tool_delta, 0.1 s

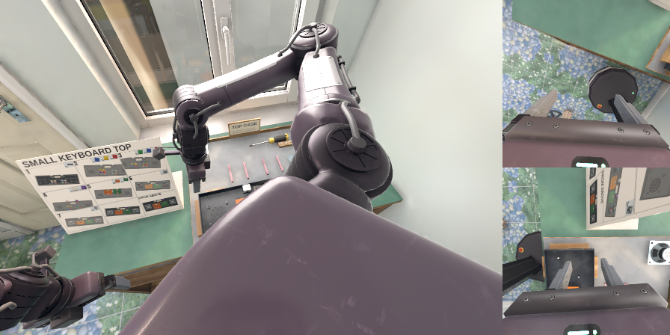R -185 544 323, -20 98 -7, -32 0 95, 55. L -363 554 2, 0 100 0, 88 0 48, 110. Base. Head -59 55. Camera 728, 0 82 57, 100 0 0

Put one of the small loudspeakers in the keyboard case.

R499550488497499513500 L500500500 B500500500
